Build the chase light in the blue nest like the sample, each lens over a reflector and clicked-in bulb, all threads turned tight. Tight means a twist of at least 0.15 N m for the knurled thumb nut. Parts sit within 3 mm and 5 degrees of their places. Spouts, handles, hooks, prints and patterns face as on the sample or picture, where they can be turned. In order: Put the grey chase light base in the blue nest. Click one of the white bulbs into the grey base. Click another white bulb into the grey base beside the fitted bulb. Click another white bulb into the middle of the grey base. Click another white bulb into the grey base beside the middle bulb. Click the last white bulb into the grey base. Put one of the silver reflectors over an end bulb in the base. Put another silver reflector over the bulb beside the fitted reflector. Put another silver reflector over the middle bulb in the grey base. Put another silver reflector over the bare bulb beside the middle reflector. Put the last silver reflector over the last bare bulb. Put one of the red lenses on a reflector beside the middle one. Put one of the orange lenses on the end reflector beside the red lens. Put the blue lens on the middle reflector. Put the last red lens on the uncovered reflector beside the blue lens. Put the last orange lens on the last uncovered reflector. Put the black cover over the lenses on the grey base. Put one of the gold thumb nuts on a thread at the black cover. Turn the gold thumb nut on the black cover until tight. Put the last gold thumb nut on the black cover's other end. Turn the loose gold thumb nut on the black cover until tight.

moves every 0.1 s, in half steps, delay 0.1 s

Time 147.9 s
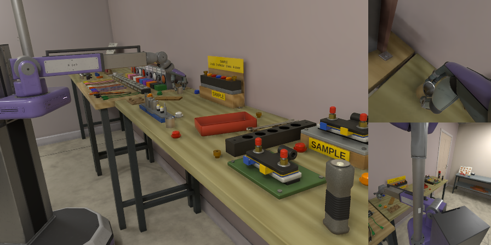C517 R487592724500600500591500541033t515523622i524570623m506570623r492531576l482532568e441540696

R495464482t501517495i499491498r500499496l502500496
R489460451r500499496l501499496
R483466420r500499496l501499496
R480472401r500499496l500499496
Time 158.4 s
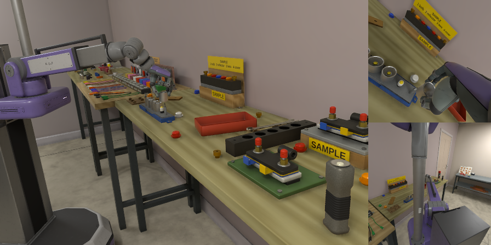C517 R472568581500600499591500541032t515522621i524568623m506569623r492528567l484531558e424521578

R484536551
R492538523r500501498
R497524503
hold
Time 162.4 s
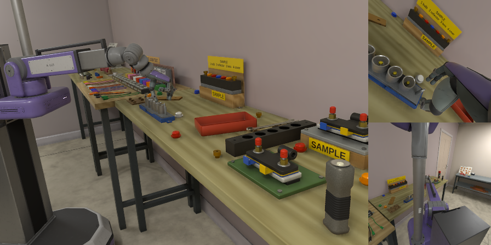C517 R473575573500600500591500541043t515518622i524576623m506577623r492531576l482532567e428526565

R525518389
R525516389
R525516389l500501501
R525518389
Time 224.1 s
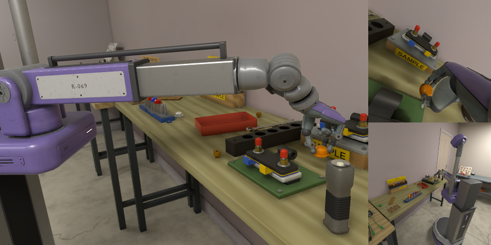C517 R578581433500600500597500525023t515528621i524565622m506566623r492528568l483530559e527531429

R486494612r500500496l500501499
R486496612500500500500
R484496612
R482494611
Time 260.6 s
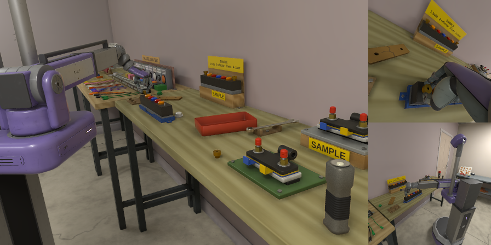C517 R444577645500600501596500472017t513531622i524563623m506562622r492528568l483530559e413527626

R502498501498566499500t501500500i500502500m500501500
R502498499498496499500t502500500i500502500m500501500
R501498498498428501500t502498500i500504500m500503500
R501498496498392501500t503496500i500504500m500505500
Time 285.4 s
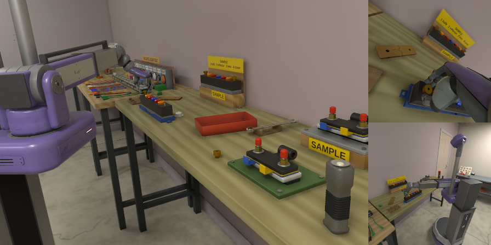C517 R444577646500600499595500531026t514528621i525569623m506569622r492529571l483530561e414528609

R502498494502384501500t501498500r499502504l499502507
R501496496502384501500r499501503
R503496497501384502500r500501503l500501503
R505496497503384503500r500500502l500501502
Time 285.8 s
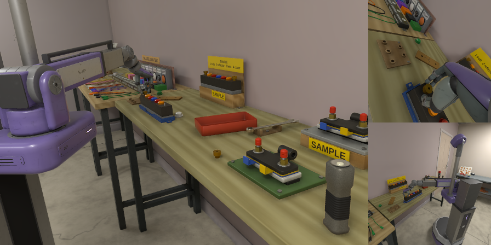C517 R444577645501600498542501591028t515526621i524570623m506569622r491531576l482531567e428527595

R504496499503384503500t500500501m500501501r500500502l500501502
R502496499501396502500t500502501i500497500m500498501l500501503
R502496501501414502500t500504500i500495500m500496500
R502496499501442502500t500505500m500495500
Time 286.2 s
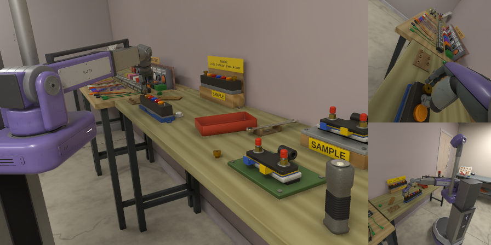C517 R444577645502600500470501596025t515527622i524567623m506567623r491531578l482532570e445527596

R501498498501472502500t500505500i500495500m500494500
Rt500504500i500495499m500495500
R501498498499500502500t500502500i500499500m500498500
Rt501506498i499496499m500497498r500500498
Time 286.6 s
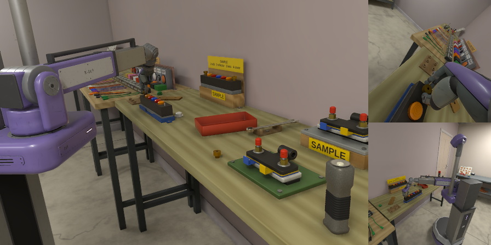C517 R444577645501600500459500591018t515531622i524564623m506563623r491531578l482532570e448527598

R501498498499526502500t502513495i499493499m500494497r500499496l501500497
R499500498500570500500t502517493i498490498m499491496l501499496
R499500498500602500500t501511496i499493499m500495498r500499496l502499496
R499498498501614498500t501512496i499492498m500493498r500499496l502499496
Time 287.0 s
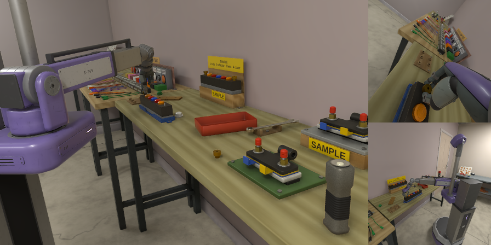C517 R444577645500600499500501600016t514533621i524564623m506563622r491530575l483531566e439528594

R498498499501616498500t502514495i499491498m500492497r500499496l501500496
R498498499501616498500t503516495i498490498r500499496l501499496
R498498499501618498500t503517494m499491497r500499496l501499496
R500498500501616498500t504517494r500499496l500500496
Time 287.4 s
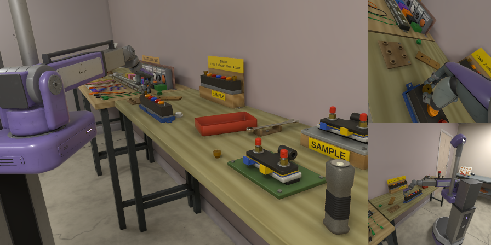C517 R444577645499600500574501568015t514533622i524563623m506562623r492529571l484530561e420528599

R500498500501616498500r500499496
R500498500499618498500r500499496
R500498500499616498500t502509497i499496499m500496498r500500499
R502498501498616499500t499500500i501500500m501500500r500501502l500500501
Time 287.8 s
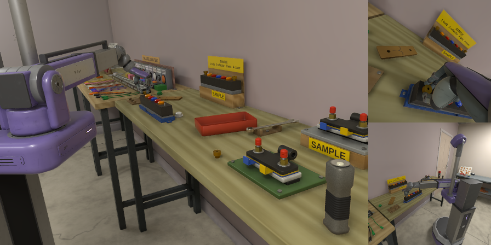C517 R444577645500600501600500492015t514532622i524563623m506562623r492528567l483531558e412528618

R500498500498606499500i500501500m500501500
R500498500498586499500t501500500i500501500m500501500
R500498500498532499500t502500499i499501500
R501498498498458501500t502499500i500501500m500501500
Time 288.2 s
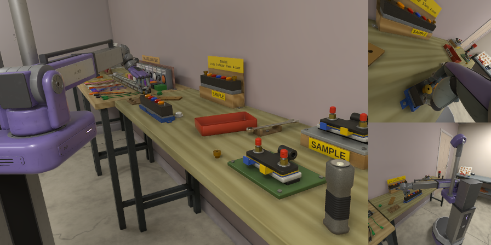C517 R444577646501600501580500440019t513530622i524564623m506564623r492529570l483531559e415527634

R499498496498406501500t502495500i500506500m500504500l500499501
R499498496500386500500t501494500m500507499r500501504l500500506
R501498498500384500500t501496500m500507499r500501506l499501507
R501498498500384500500m500503500r500502506
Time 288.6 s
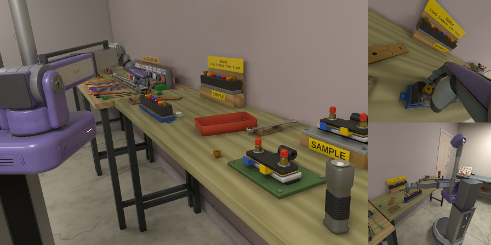C517 R444577646500600499599500510030t515525622i524570623m506570622r492530573l483530563e412528614

R501498496502384501500m501500500r500501503
R501498496502382501500r500501502l500501505
R501498496502384501500i500499500
R503498497501384502500r500500502l500501504
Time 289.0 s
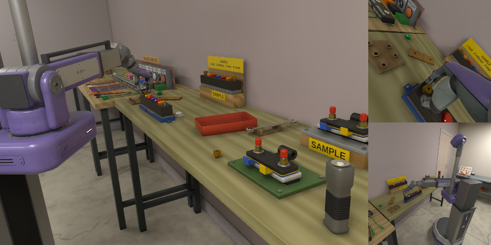C517 R443577645501600498559501581030t515525622i524570623m507570622r492531577l482532569e423528597

R505496497503386503500
R504496499503386503500
R502496499501394502500t500503500i500496500m500498500
R502496501501414502500t500504500i500494500m500494500
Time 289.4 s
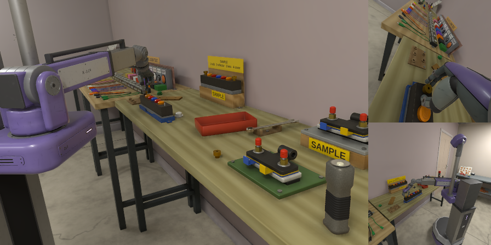C517 R444577645502600499484501599029t515525622i524569623m507570622r492531579l482532570e442528595

R502496499501444502500t500504500i500494499m500491500
R501498498501472502500t500504500i500495499m500496500
Rt500504500i500499500
Ri499500500m500502500
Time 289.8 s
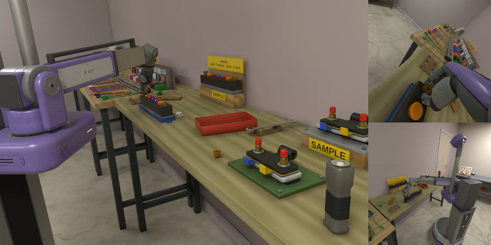C517 R444577645501600501459500591019t515530622i524564623m507564623r492531579l482532570e448528598

Rt500499500m499500500
R501498498498526501500t500505498i499495499m499496499r500500498l500500499
R499498498498570501500t501512496i499492499m499492498r500499496l501499497
R499498498500602500500t501509497i499494499m500495498l501499496
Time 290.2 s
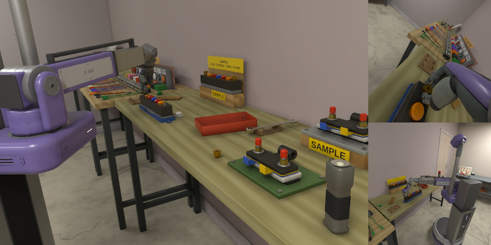C517 R444577645500600499480501598017t515532621i524564623m506563622r492531577l482532569e443528596

R499498498502612499500t502509497i499494498m500495498r500499496l502499496
R498498499501616498500t503511497i499493498r500499496l502499496
R498498499501616498500t503512496i499492498m500494498r500499496l501500496
R500496500501616498500t503514495i499491498m500493497r500499496l501499496
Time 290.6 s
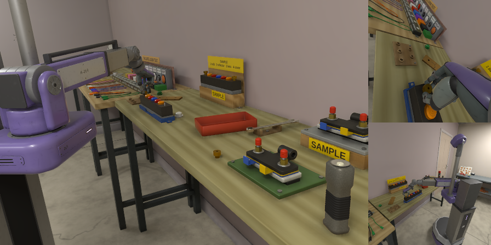C517 R444577645499600499557501582016t515533621i524564623m506563622r492530573l484531564e425528596

R500496500501618496500t503515494i498491498r500499496l501499496
R499496502501618496500t503516494i498490498m500492497r500499496l500500496
R499496502499616498500r500499496
R502496501498616499500t502508498i499495499m500496499r500500499l500501500
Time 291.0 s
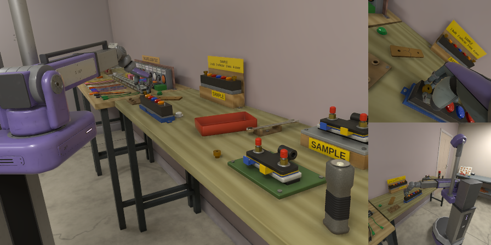C517 R444577645500600501599500512016t514533621i524564623m506562622r492528569l484530559e413528613

R502498501498616499500t501500500i501500500m500500499r500501502l500500502
R502498501498606499500t501500500i500501500m500501500l500500502
R500496500498586499500t501500500i500501500
R500498500498532499500t501500500i500502500m500501500
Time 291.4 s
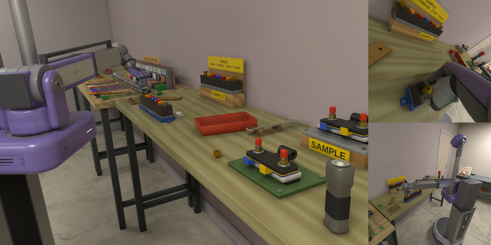C517 R444577646500600501582500443019t513531622i524565623m506564622r492529570l483531560e415527633

R501498498498458499500t501499500
R501498498498406501500t502497500i500504500m500503500
R501498496500388500500t501496500i500503500m500504500
R501498498500386500500i500502500
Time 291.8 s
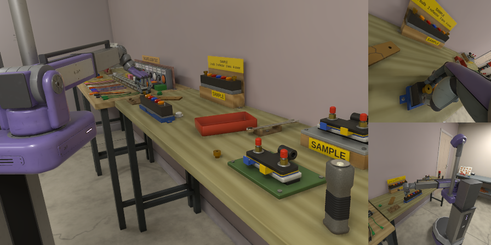C517 R444577646500600500599500489024t515528622i524568623m506567622r492529571l483531560e412528620

R499498496500382500500r500500502l500500502
R501498496502384501500m500501500r499501503l499501504
R501498496502386501500t500499500i500501500r499501505l499501507
R503498497502386501500r499501505l499501507
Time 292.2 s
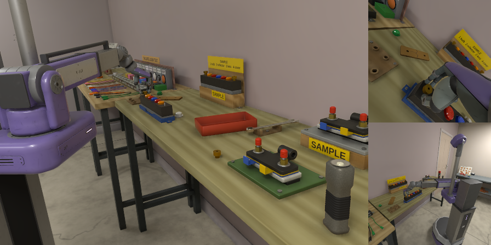C517 R444578645501600499575501566027t515527622i524569623m506569622r491530574l483531564e419528600

R503498497501384502500r500501503l500501502
R503496497503384503500i499500500r500501502l500501502
R502496499503384503500m500501500l500501502
R504496499501394502500t500503500i500496500m500498500l500501504
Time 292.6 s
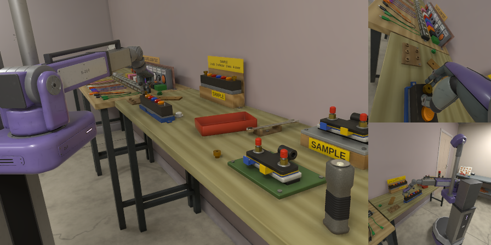C517 R444578645502600499502501600028t515526622i524569623m506569622r491531577l482532568e437528594

R502496499501416502500t500504500i500494500m500496500
R501496498501444504500l500500502
R501498498499474504500t500504500i500494499m500496500
R501498498499492502500t500504501i500498500m500496501
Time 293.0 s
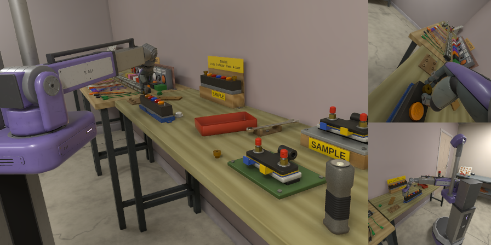C517 R444577645501600500459500591019t515530622i524565623m506565622r491532578l482532570e448528598

Ri500499500
Rt501502500i499498500m500500499
R501498498499526502500t501506497i499494499m500498498r500499497l501500498
R501500498500570500500t502511495i499491498m500495497r500499496l501499496
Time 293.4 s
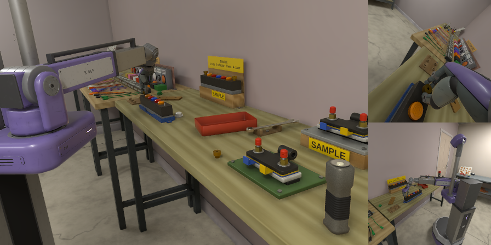C517 R444577645500600500465500594018t515531622i524564623m506564622r491531578l482532570e447528597

R499500498500602500500t501509497i499493499m500496499l502499496
R499498498501614498500t502510497m500496499r500499496l502499496
R498498499501616498500t503511496i498492498m500495498r500499496l502500496
R498498499501618498500t503513496i498491498m500494498r500499496l501499496
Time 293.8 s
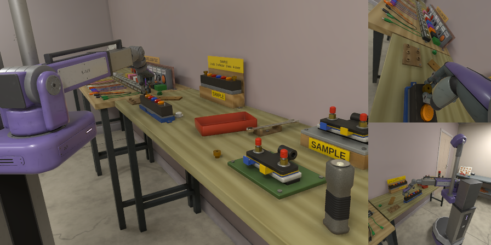C517 R444578645500600499540501592016t514532621i524564623m506563622r492530574l483531564e429528594

R498498499501616498500t503515494i498490497m499493497r500499496l501499496
R500498500501616498500r500499496l500499496
R500498500501618498500r500499496
R500496500499616498500t504516494m500494498r500499496
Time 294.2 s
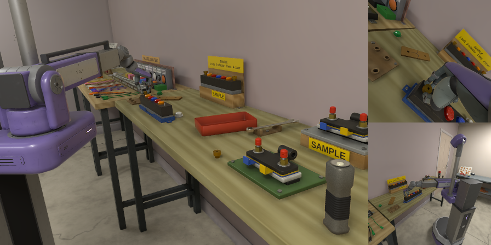C517 R444578645499600501594501533015t514532621i524563623m506562622r492529570l484530560e415528607

R500496500499616498500t502508497i499495499m500497499r500500499
R502496501499616498500t500500501i500500501m501500500r500501502l500500501
R502496501498606499500t500499500i500501500m500501500
R502496501498588499500i500501500
